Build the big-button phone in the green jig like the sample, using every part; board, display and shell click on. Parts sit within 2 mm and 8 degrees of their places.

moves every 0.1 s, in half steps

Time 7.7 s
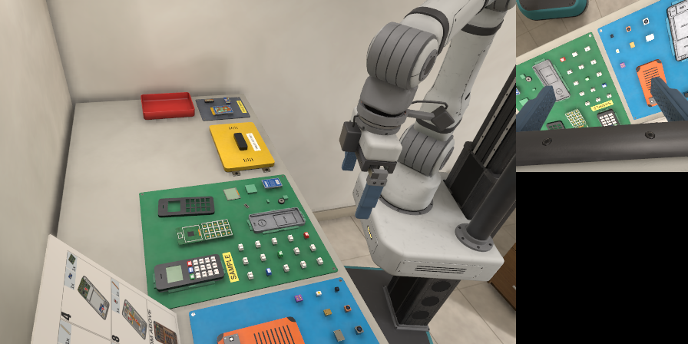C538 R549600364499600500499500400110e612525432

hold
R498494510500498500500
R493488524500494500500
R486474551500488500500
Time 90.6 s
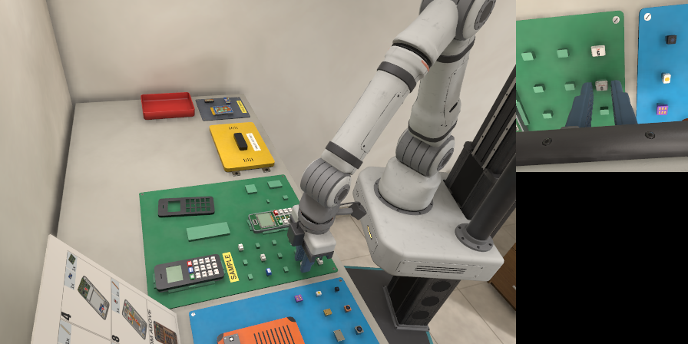C538 R538660371499600500529501404020e587534413

hold
R500500500500500500496
R500500500500500500489
hold
hold
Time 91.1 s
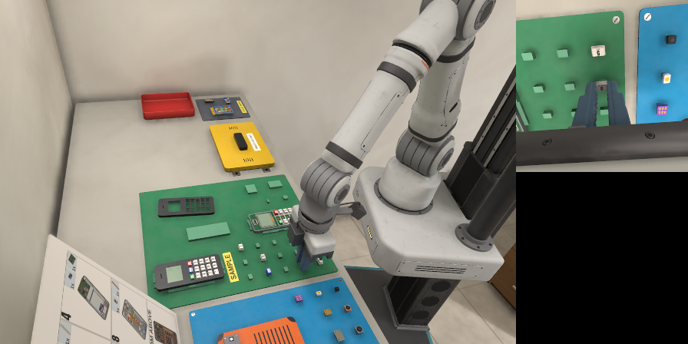C538 R538660371499600500529501404011e587534413

R500492502
R500484506
R499484532500500500496
R501490560500500500508
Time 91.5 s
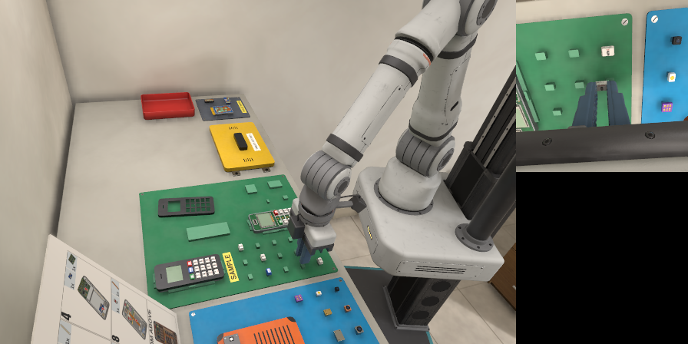C538 R538658375499600500530501404011e589532415

R500494588
R501498606
R499500616
R499500612
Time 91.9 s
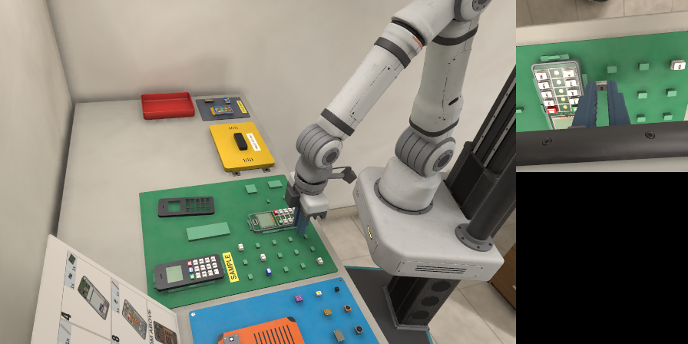C538 R538657398499600500530500404011e593529426

R500498588
R501500560
R499504530
R498510510500500500500
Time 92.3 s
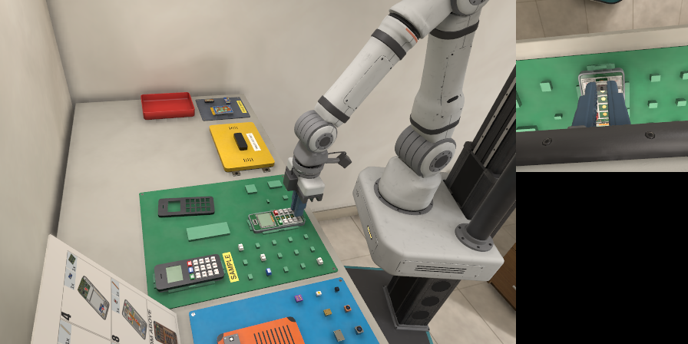C538 R538658409499600500530501404011e595528431

R500510500
hold
R500502500
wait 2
R500500500500500500510
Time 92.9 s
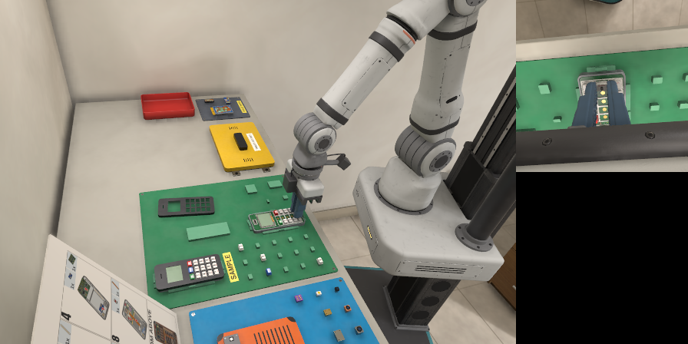C538 R538659408499600500529500404011e594528431

R500500500500500500504
R500498500
R500492498
R498484496500500500505
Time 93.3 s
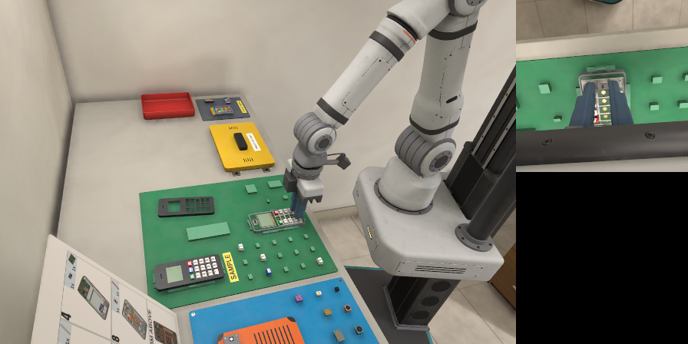C538 R538658408499600500529500404015e594528431

R487488481
R476496463
R461502440
R453504426
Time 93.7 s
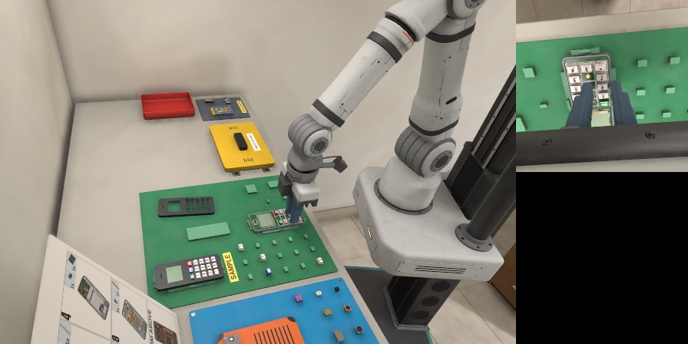C538 R533657401499600500529500404020e591529428

R448504416
R446504414500502500500
R446502418
R450502424
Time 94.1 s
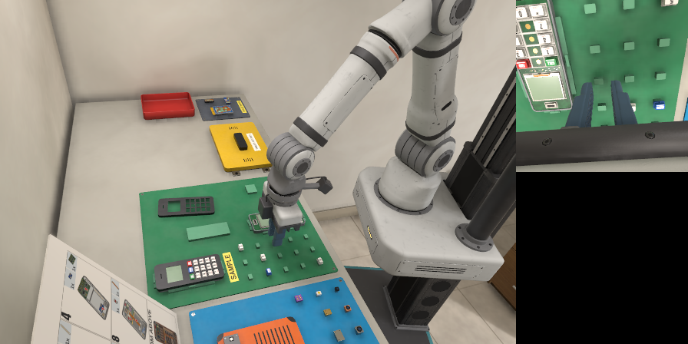C538 R522658383499600501528501404020e581535418

R463502442
R476504463
R489508484
R496512494
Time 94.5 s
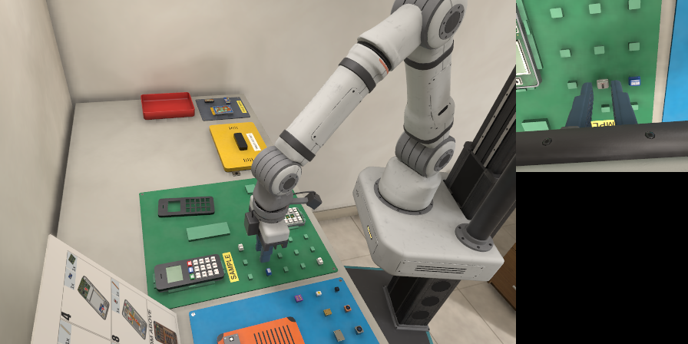C538 R517659375499600500528501404020e576539413

R500510498
hold
hold
hold
R500500500500500500496
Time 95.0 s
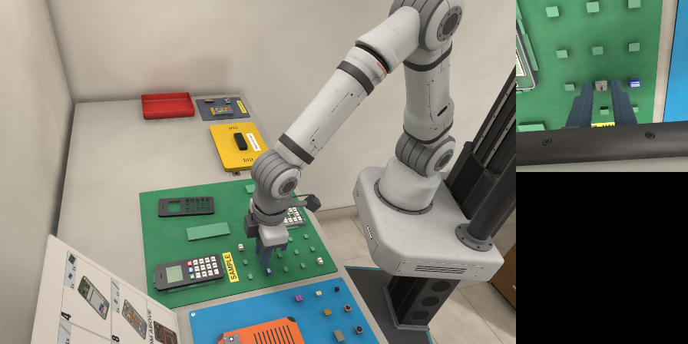C538 R516660374499600500529500404020e575539412

R500500500500500500489
hold
hold
R500492502
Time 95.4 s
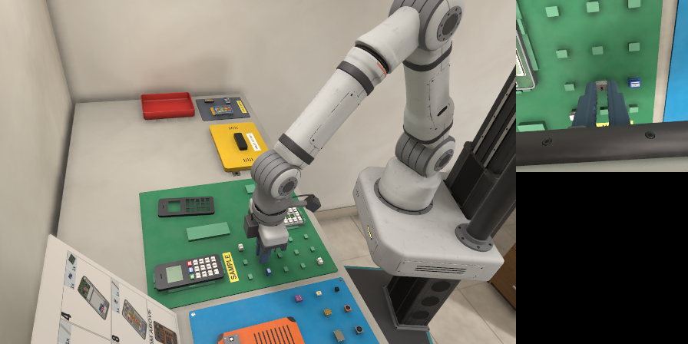C538 R516660374499600500529500404011e575539412

R502484504
R511482518500500500496
R522488537500500500508
R533494559
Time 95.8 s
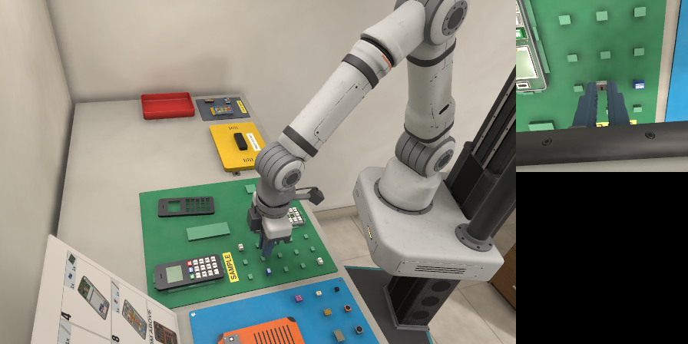C538 R519658378499600500529500404011e578537415

R541498574
R548500582
R548500582
R546500580
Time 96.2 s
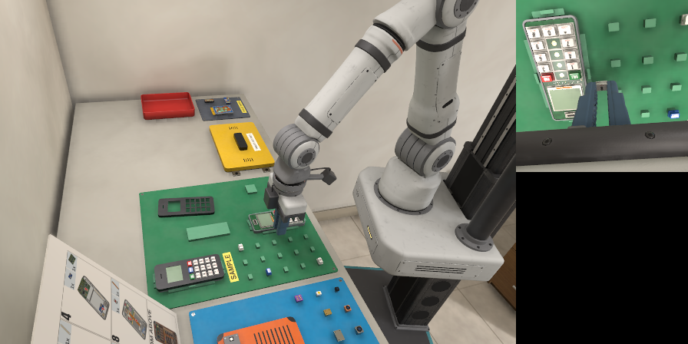C538 R528657394499600500529500404011e586531424

R543500574500498500500
R533500557
R522500537
R509504518
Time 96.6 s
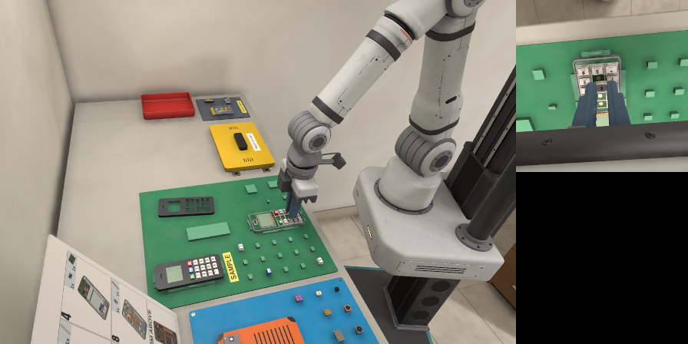C538 R535657407498600499529500404011e593528430

R502508506
R500510500
hold
R500504500
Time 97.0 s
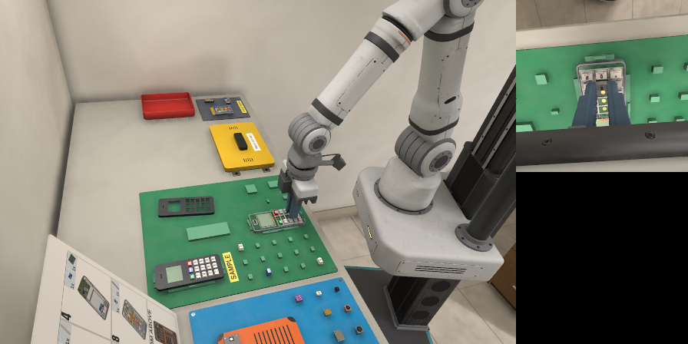C538 R535659407499600500529500404011e592529430

hold
R500500500
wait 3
R502500500
hold
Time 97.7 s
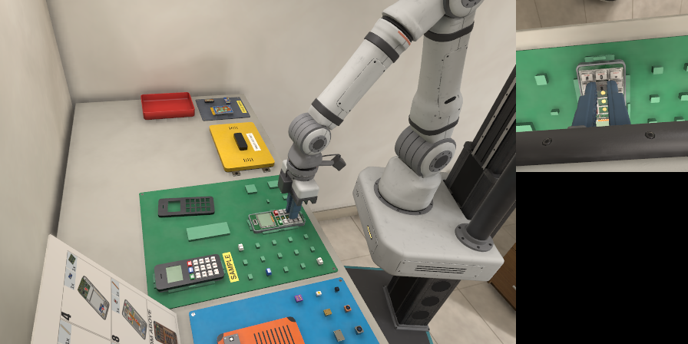C538 R535659407499600500529500404011e592529430

hold
hold
R500500500502500498500
R498500500504500498500
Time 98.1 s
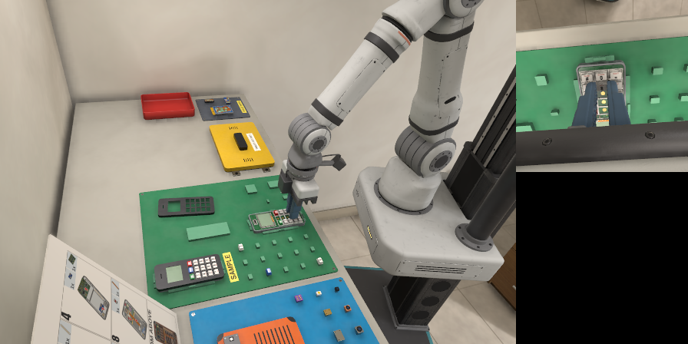C538 R535659407499600500529501404011e592529430

hold
hold
hold
R500500500500500498510
R500500500500500498504
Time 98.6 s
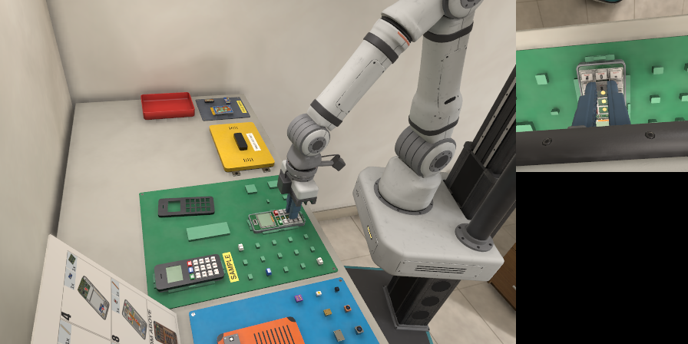C538 R535659407500600501529501404011e591529429

R500496500500500500500
R502488498
R507486484500500500505
R516492459
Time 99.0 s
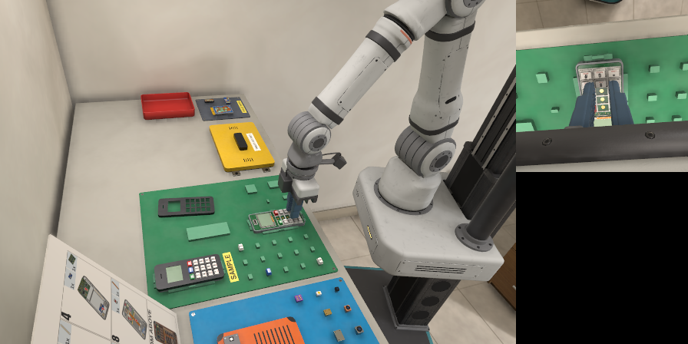C538 R536657406500600501529501404015e593529430

R525500431
R534504410498500502500
R537504400
R539504398
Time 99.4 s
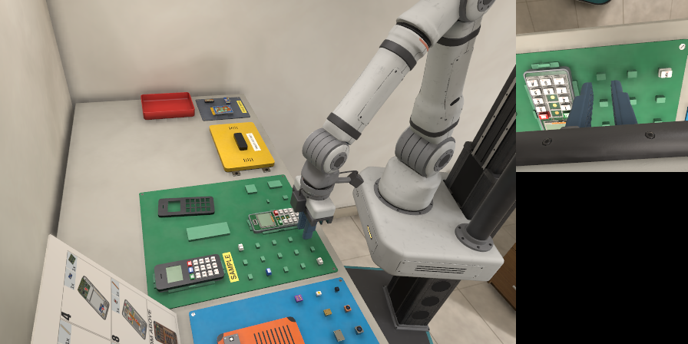C538 R542658389499600501529501404020e594529424

R534504410
R527502433498500502500
R516506461
R507512484
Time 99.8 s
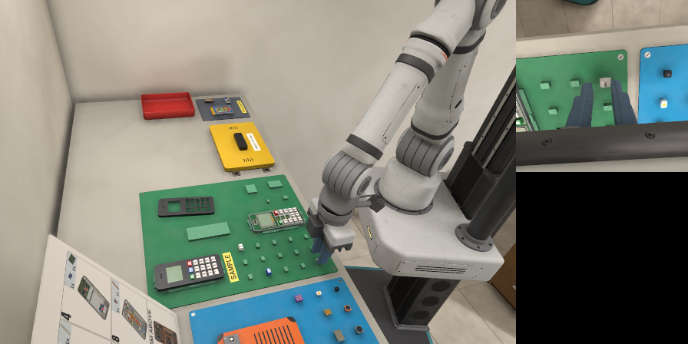C538 R548658374498600500529501404020e594530417

R500512496
R500506500
hold
hold
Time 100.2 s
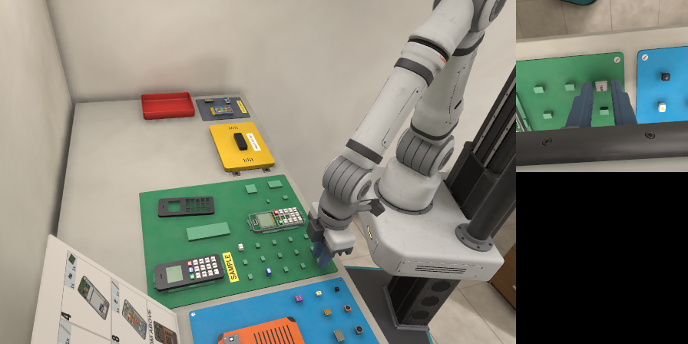C538 R548660374498600500529500404020e593531416

hold
R500500500500500500496
R500500500500500500489
hold
hold
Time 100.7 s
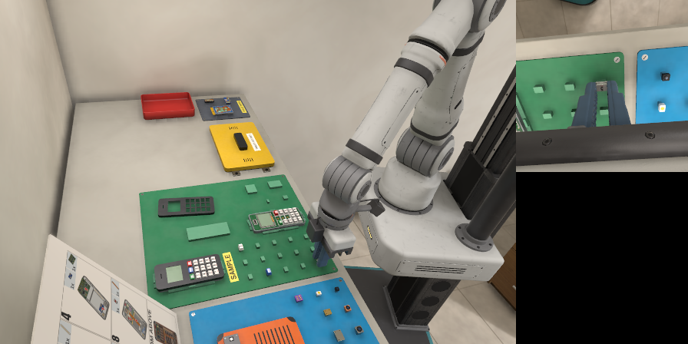C538 R548660374498600500529500404011e593531416

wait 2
R500492502
R498484506500500500496
R487482529500500500508
R474488553
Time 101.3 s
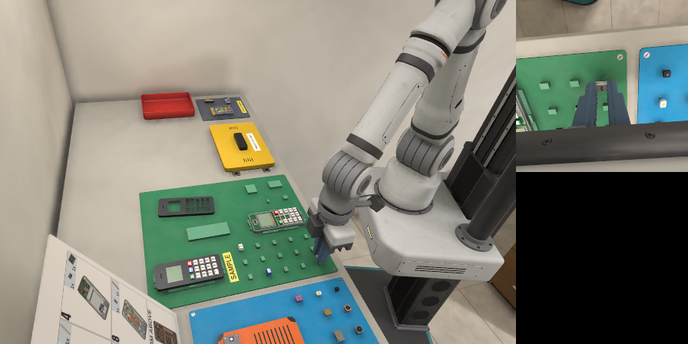C538 R547658376498600500529500404011e595530419

R462496578
R456500592
R453500598
R454498596
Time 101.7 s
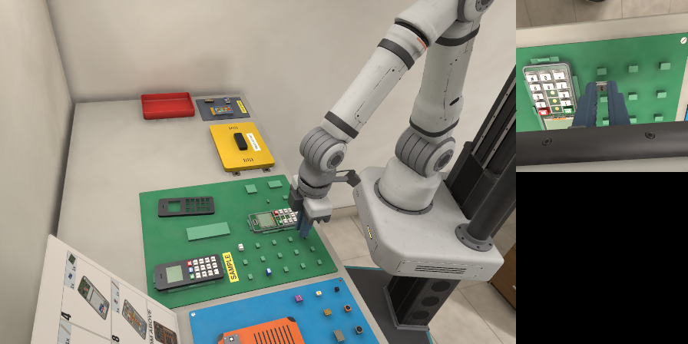C538 R538657394499600499529500404011e593529426

R464498578
R474500553502502500500
R487506527
R496510508
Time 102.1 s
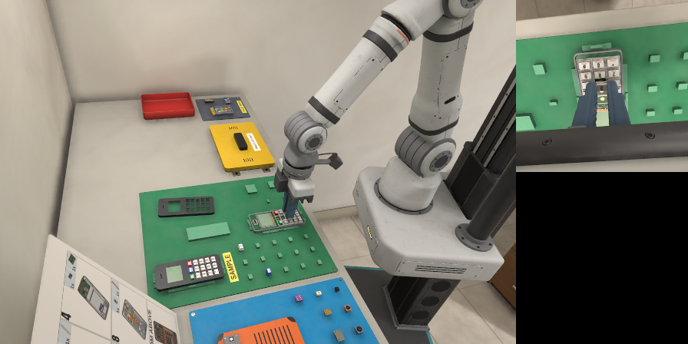C538 R532658406499600500529500404011e591529430

R500510500
R500506500
hold
hold
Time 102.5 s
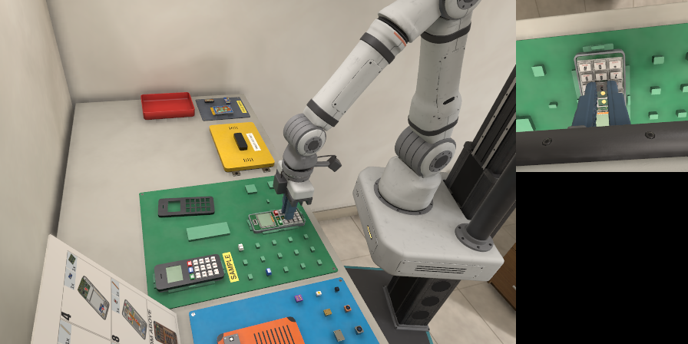C538 R532659407499600500529501404011e590529429

hold
R500500500500500500510
R500500500500500500504
R500496500
R500488498
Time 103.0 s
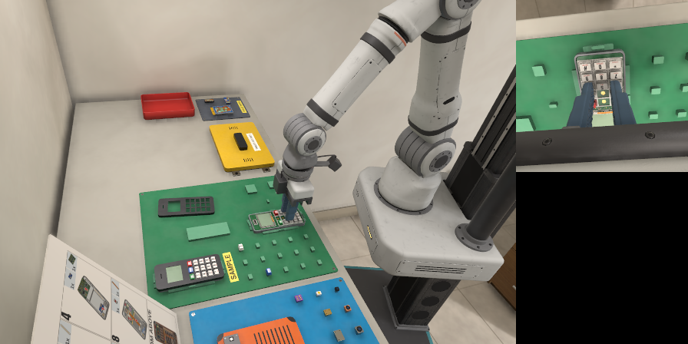C538 R532658407499600500529501404015e590529429

R492486492
R477492479500500500505
R458500464
R442502449
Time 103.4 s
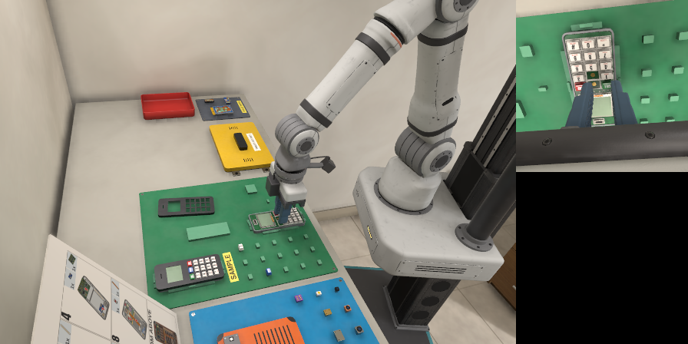C538 R526657401499600500529501404020e587530427

R433502439
R429504435
R431504435500498500500
R433502439
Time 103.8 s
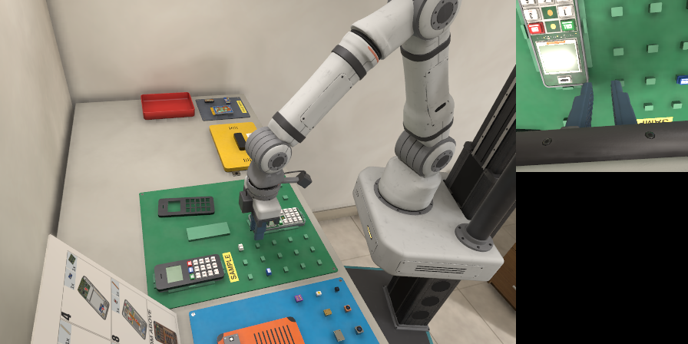C538 R512658388499600501529501404020e576537420

R444502449
R460502464
R477504479
R492510492
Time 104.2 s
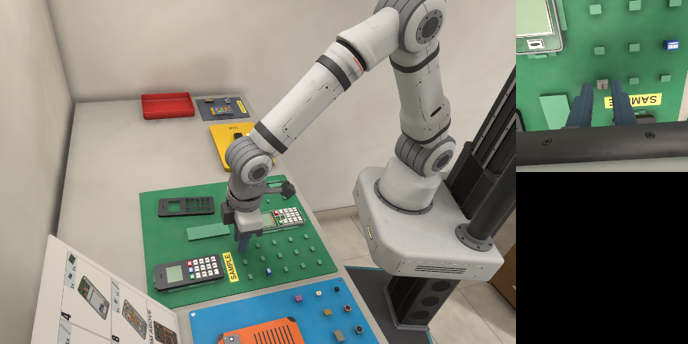C538 R504659381499600501529501404020e570542415

R498512498
hold
R500502500
hold
hold
R500500500500500500489
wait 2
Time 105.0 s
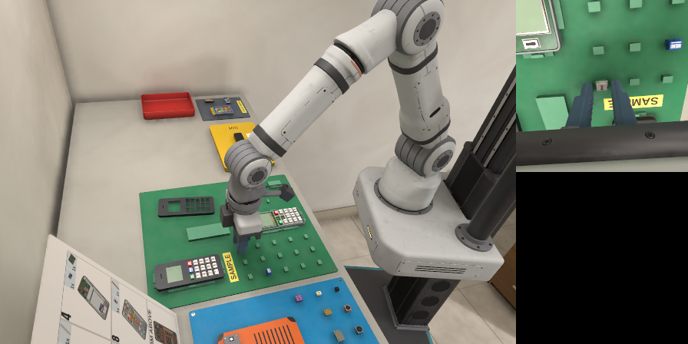C538 R504660381499600500529501404020e569542414

hold
hold
hold
hold
hold
